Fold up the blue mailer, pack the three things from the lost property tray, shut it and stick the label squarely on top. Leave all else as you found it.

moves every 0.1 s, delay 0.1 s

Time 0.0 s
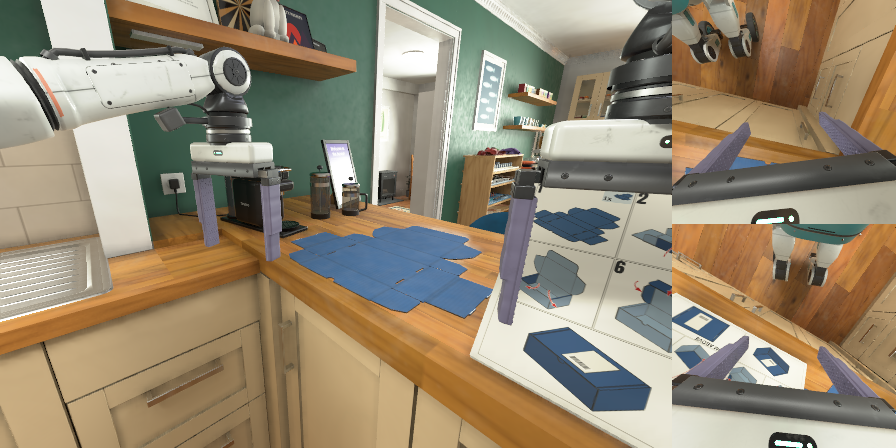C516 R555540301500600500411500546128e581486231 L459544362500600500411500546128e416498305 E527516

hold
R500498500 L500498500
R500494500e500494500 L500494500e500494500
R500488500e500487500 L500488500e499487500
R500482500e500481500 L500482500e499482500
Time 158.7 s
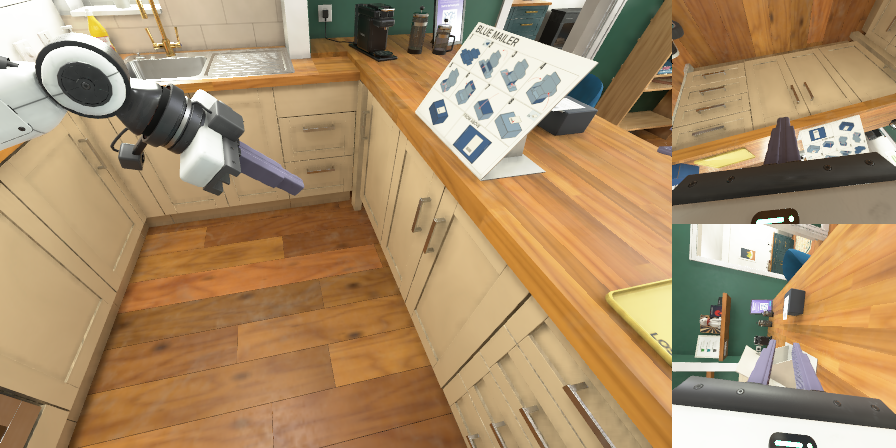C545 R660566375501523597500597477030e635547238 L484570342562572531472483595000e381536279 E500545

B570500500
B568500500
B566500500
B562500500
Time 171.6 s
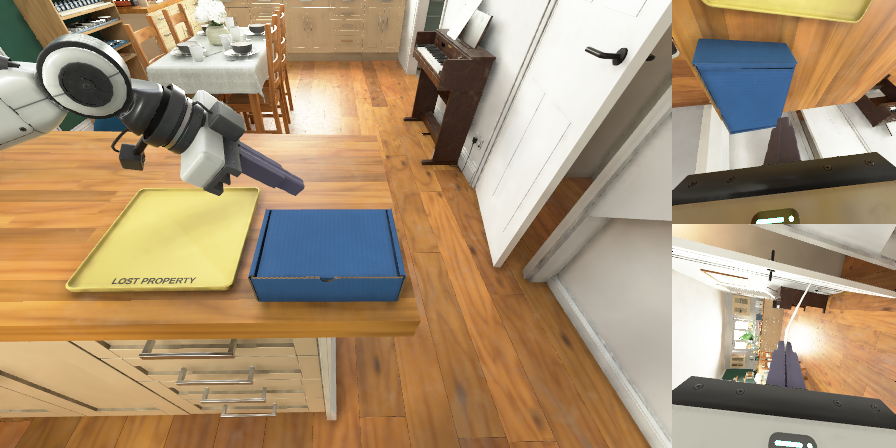C545 R666562372504522597499597478000e635549237 L484570342562572531472483595000e381536279 E500545

hold
hold
R497500499
R484501495500496500500
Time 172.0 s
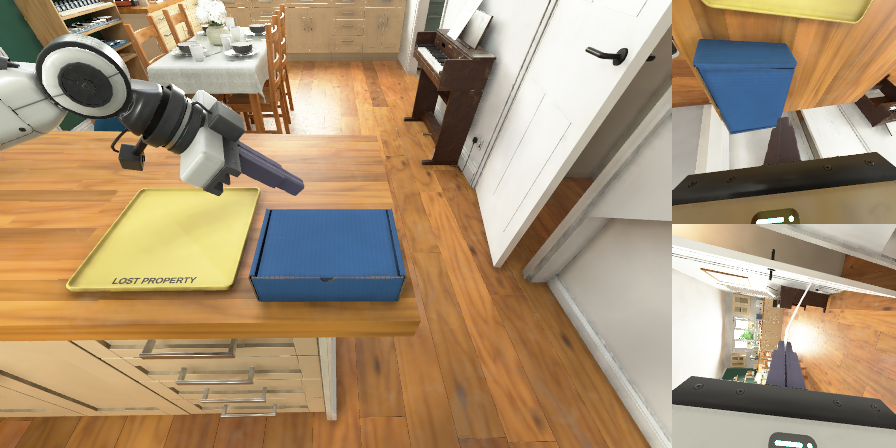C545 R666562372504522597499597478000e635549237 L484570342562572531472483595000e381536279 E500545

R470501491501493500500
R465502490501492500500e504482485
R472502493500494500500e503482491
R480501495500495501500e501491493
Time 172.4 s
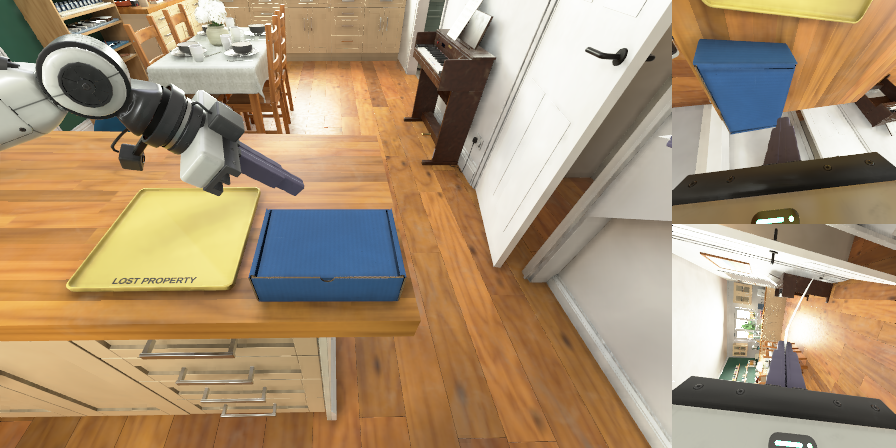C545 R654563369495522598501598478000e636544232 L484570342562572531472483595000e381536279 E500545

R481502496500495501500e500500493
R482502495500495500500
R482501494500496500500
R477502493500495500500
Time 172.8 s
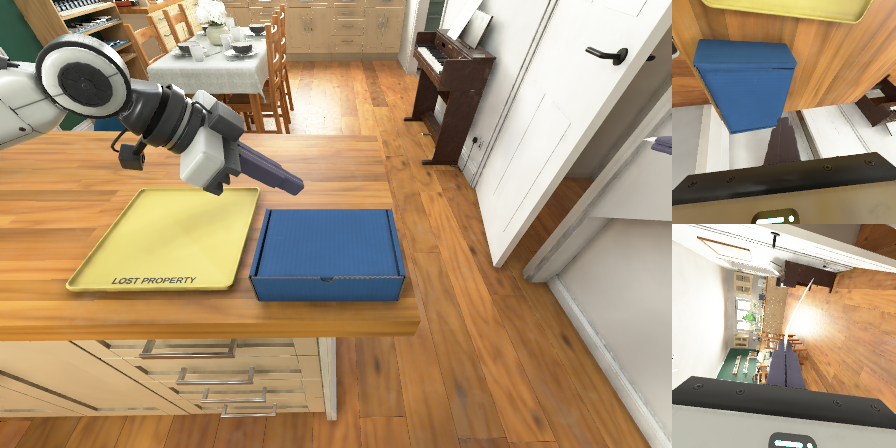C545 R646563367488521597502598479000e636543229 L484570342562572531472483595000e381536279 E500545

R463503489501491501500e497523488
R452503486501489501500e496527487
R448503485501489500500
R447503485500488500500
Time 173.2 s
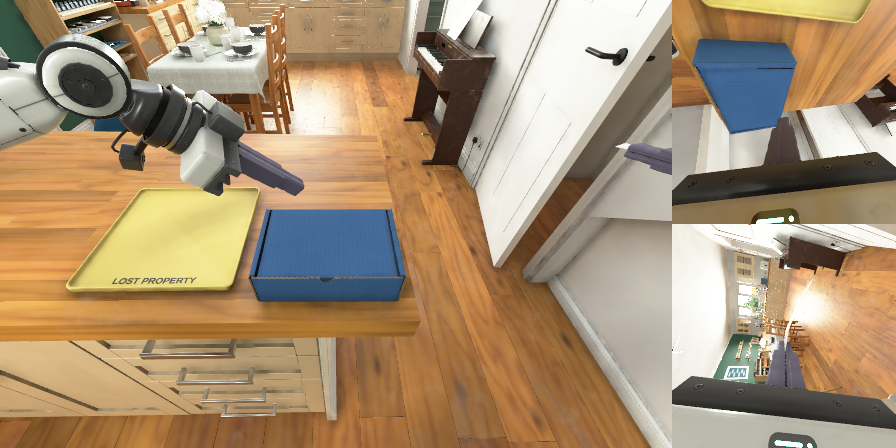C545 R629565362476520595504598480000e635551224 L484570342562572531472483595000e381536279 E500545

R447503484500487501500
R448503484501488501500e497511493
R447504484501488501500e497509495
R447504484501487501500e498506498
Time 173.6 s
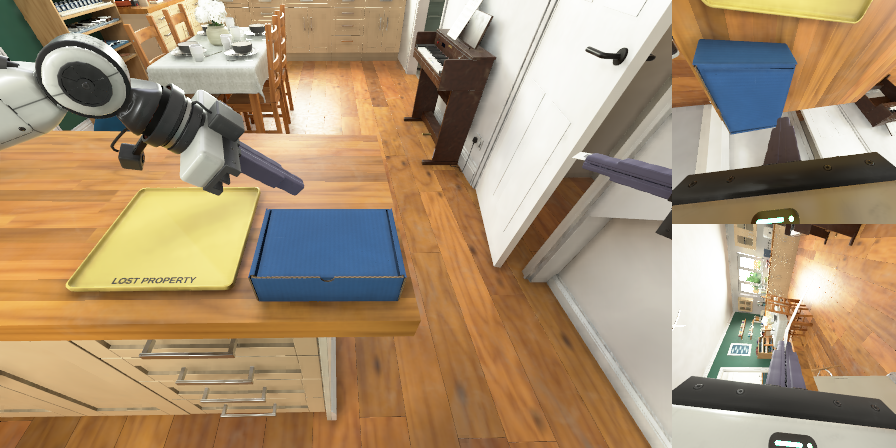C545 R606566355460520589507598482000e634556220 L484570342562572531472483595000e381536279 E500545

R448503484501487500500e498506501
R448504484500488500500e499505501
R448503484501488501500e499504503
R448503483501488501500e497509505
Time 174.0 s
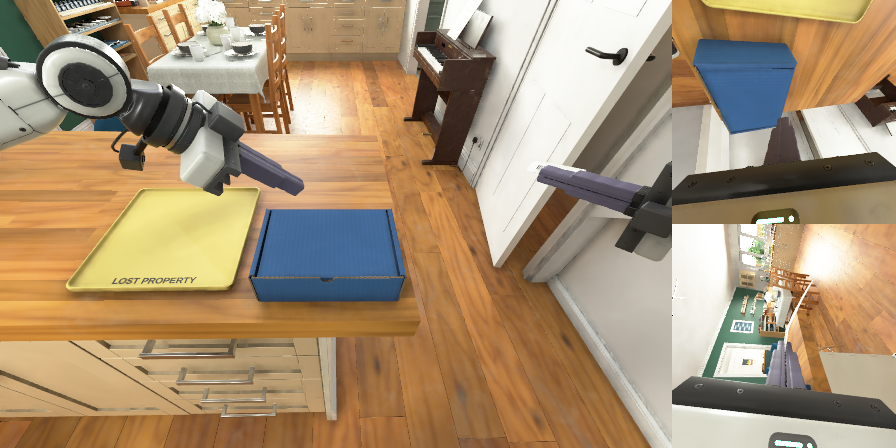C545 R583568348444519581510598484000e633559220 L484570342562572531472483595000e381536279 E500545

R448503483501488501500e497510508
R448503483500488501500e498507511
R448503484500487500500e500503514
R449503483501487500500e499504516
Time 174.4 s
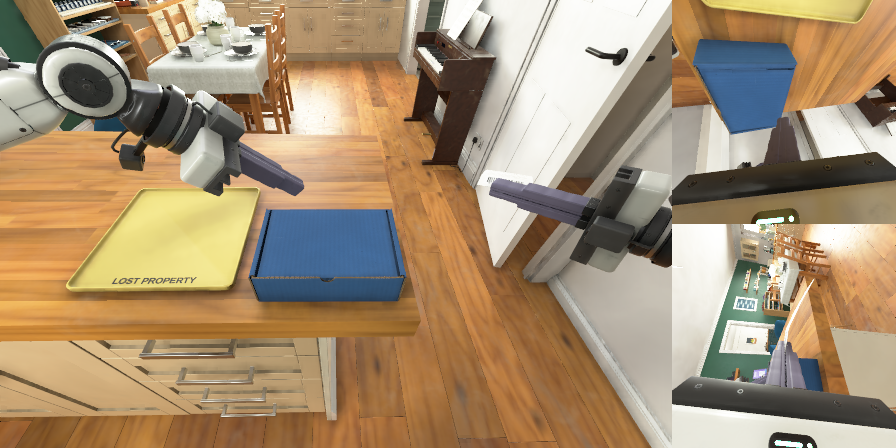C545 R560569341430517570511599487000e632562223 L484570342562572531472483595000e381536279 E500545

R449504483501488501500e497507517
R449504483500488501500
R449503483500488500500
R449504483501488500500
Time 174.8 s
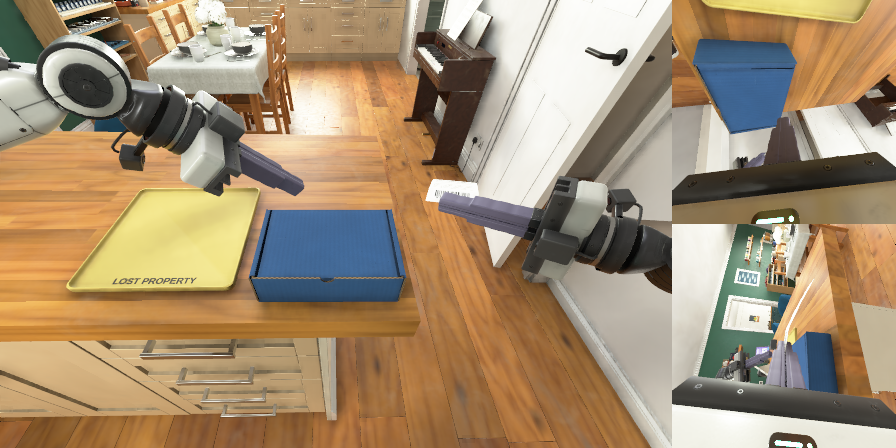C545 R537571334419516556512599490000e631564231 L484570342562572531472483594000e381536279 E500545

R449504483501488501500e488519525
R450504483500488501500
R450503482500488500500
R449503482501488500500
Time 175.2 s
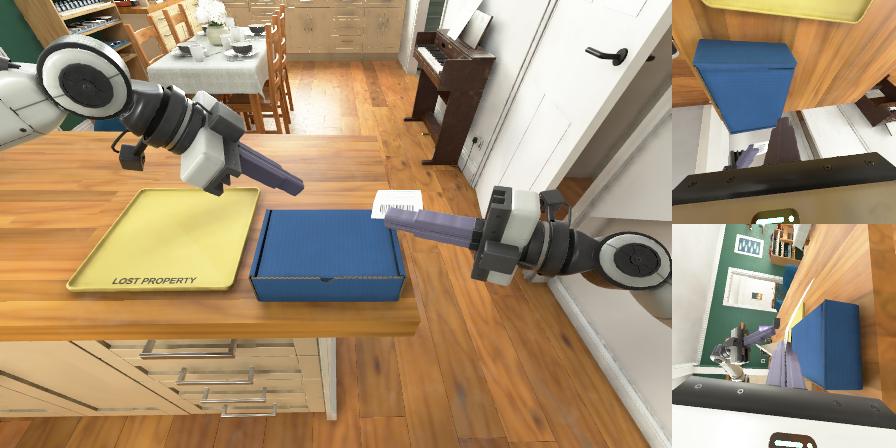C545 R515573327410515541513599493000e626572242 L484570342562572531472483594000e381536279 E500545

R450504483501488501500
R458503486500490501500
R478502492500495500500
hold
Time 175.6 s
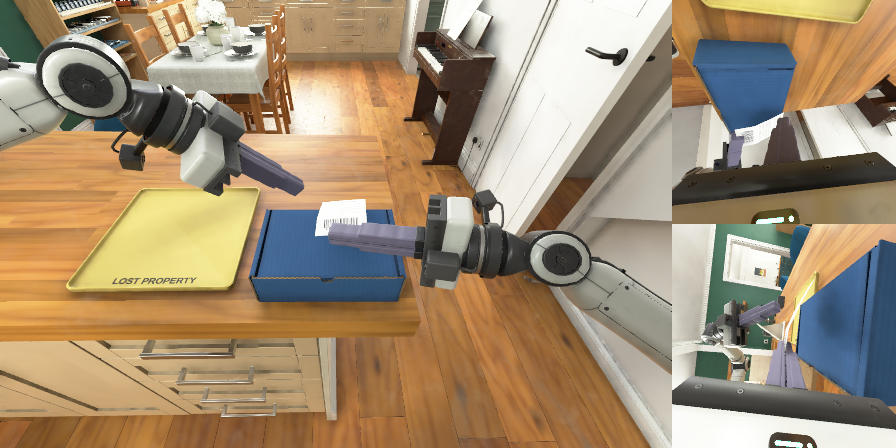C545 R496574320404513526513599496000e616582253 L484570342562572531472483594000e381536279 E500545

hold
hold
R501507503496500505500
R502513504493499509500e491517489 L502501500
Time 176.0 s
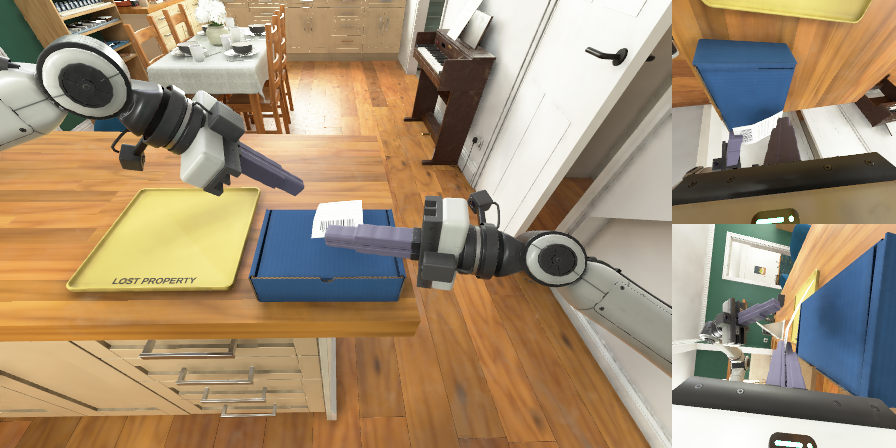C545 R496574320404513526512599496000e615582254 L484570342562572531472483595000e381536279 E500545

R502515502495500507500e493515489 L513508502
R501513499498500503500e497508491 L525516505500499500500
R501510497e498505493 L530520506
R501508497 L529521506500498500500
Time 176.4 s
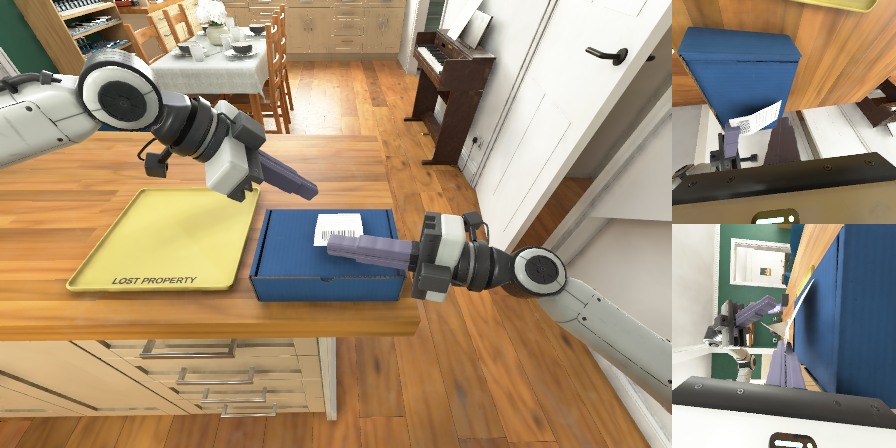C545 R496580320403506525504599490000e612588250 L491574343562572532471483594000e385537282 E500545

R500506498 L525524504
R499504498 L520526502
L511520501
L503512500
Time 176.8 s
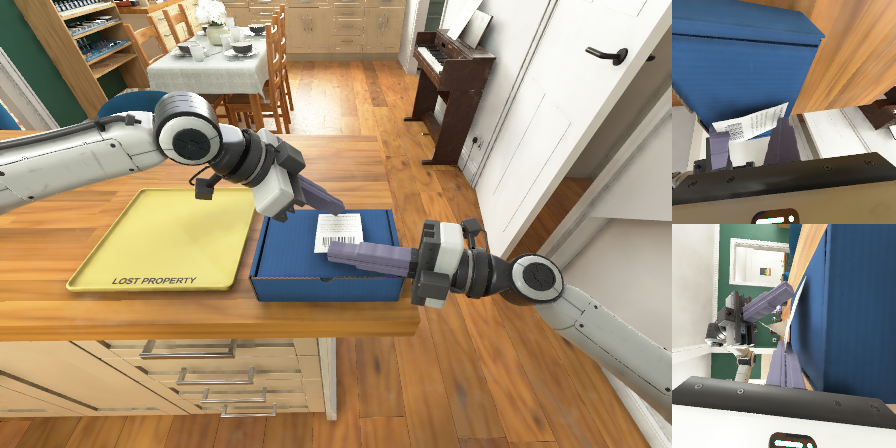C545 R496582319403506525504599490000e612589248 L501585345561572532470483594000e392541289 E500545

R500500500 L500506500
R500500499500500500513 L499506500
R500499499 L499506500
hold
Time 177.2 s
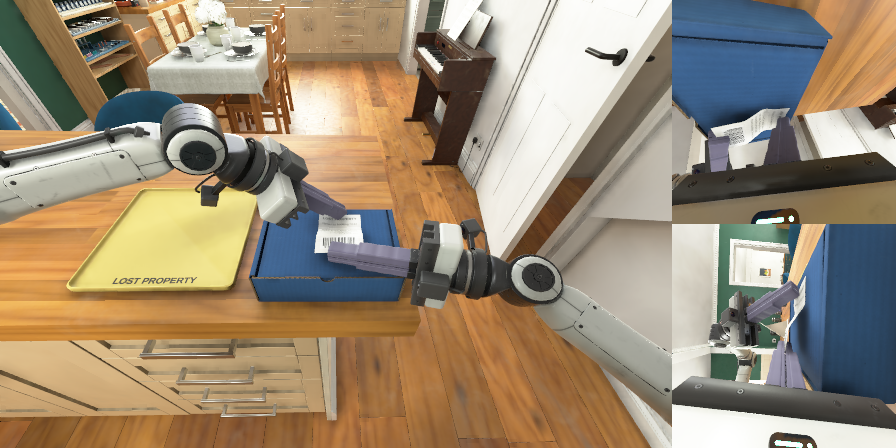C545 R496583320403507525504599489000e612589248 L501586345562571533470483594000e393542289 E500545

hold
hold
R500500498
R500500493
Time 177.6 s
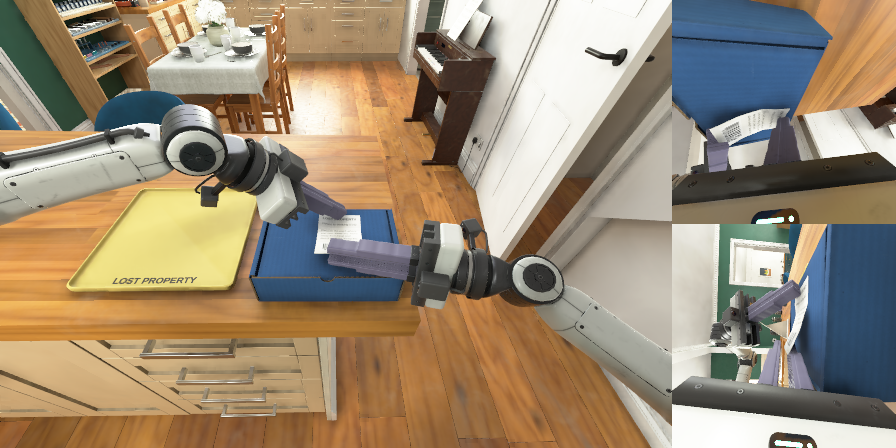C545 R496582319403507525504599490013e612589248 L501586345562571533470483594000e392543289 E500545

R500500489
R500500485
R500499483
R503498484
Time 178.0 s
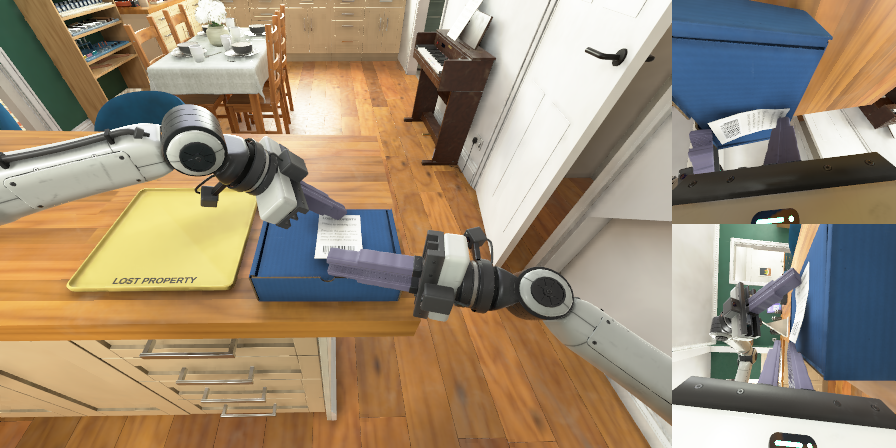C545 R496582313403507525504599490013e614588245 L501586345562571533470483594000e392543289 E500545

R521494490
R540489496e521481476 L499504501
R547486504e519481479 L499499502
R546484511500499500540e508493483 L499493500
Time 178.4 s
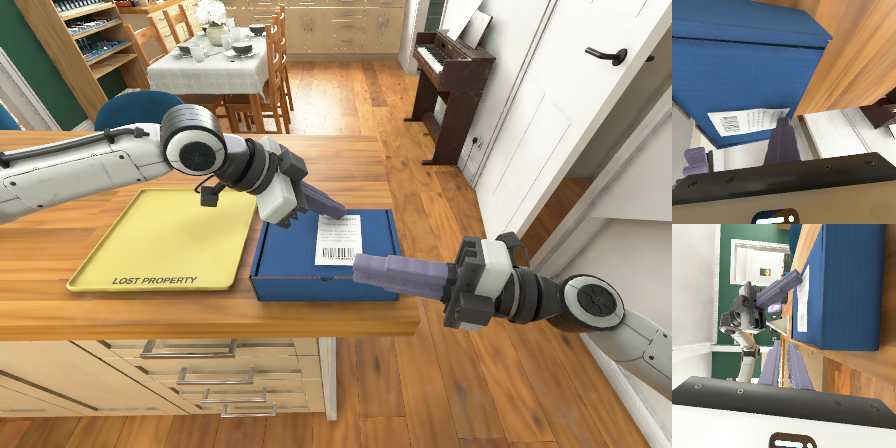C545 R508579310404507525504599490013e620583237 L501586345562571533470483594000e392543289 E500545

R545483517500499500540e498505489 L500493482
R545483520500500501540e494509497 L500497463
R545483521500500501540e495507503 L500504470
R545484522500500500520e497502509 L500508488
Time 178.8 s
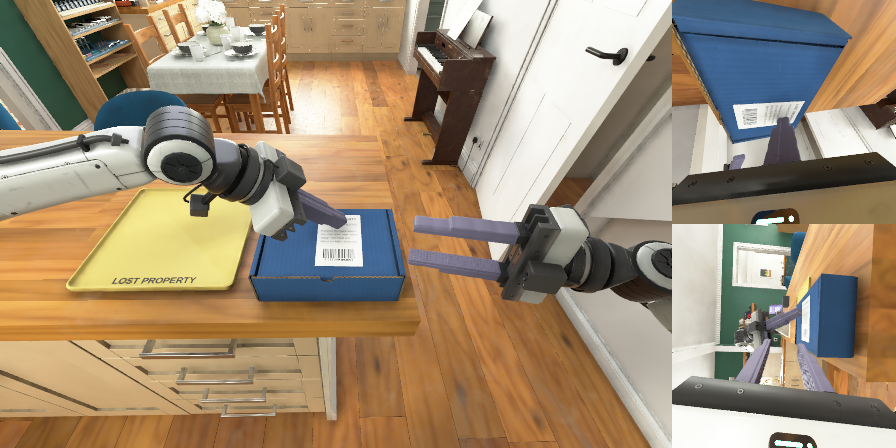C545 R527572317403507525504599490053e621582232 L501584336561572533470483594000e390541287 E500545

R545485524e495503514 L500509498
R542486522 L500505501
R526491513 L500497502
R509497505 L500492500
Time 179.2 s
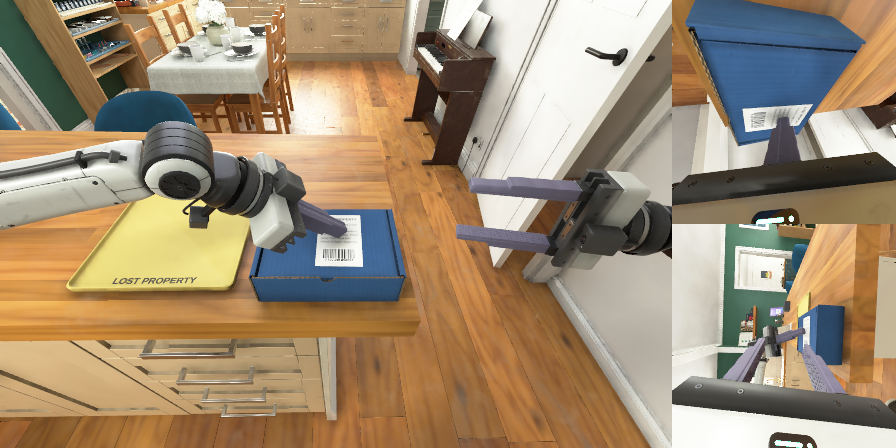C545 R545566326403507525505599490070e620583237 L501587334562572533470483594000e389542286 E500545

L500492483
L500498466
L500504472
R500500501 L500508489e496501497
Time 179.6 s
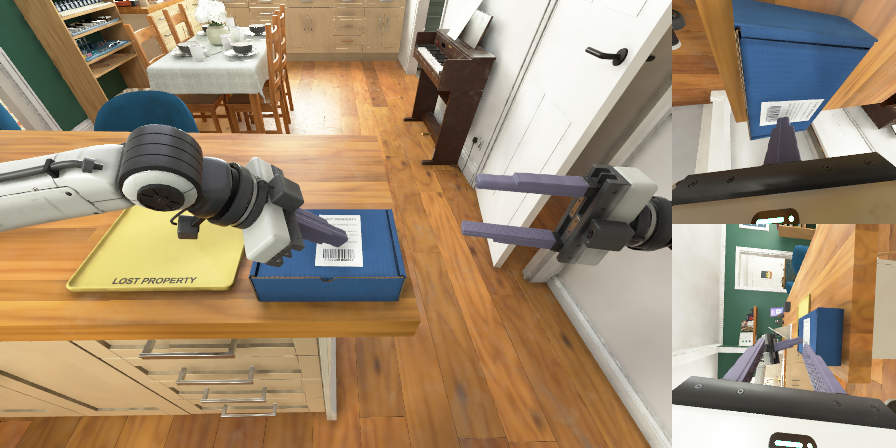C545 R546565326403507525505599490070e620582238 L501585326561572533470483594000e387541285 E500545

L500509498
L499503500500500500540
L493485500500500500540
L484468501500500500540
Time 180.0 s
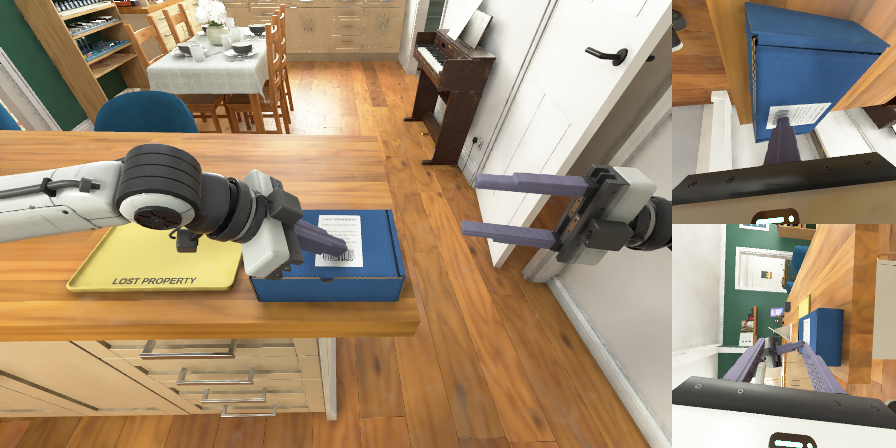C545 R546566326403507525505599490070e620582238 L500587324561572533470483594000e386542284 E500545

L473467503500500500540
L464476504499500500540
L458481505499501500528
L455483505500501500500
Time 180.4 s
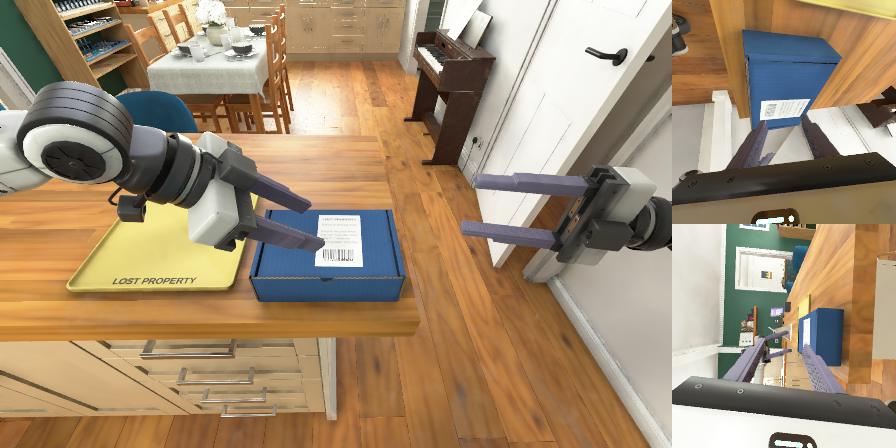C545 R546566326403507525504599490070e620582238 L487574326562572533470483594070e379537276 E500545

L454483505
L455483504
L455483505
L458485505
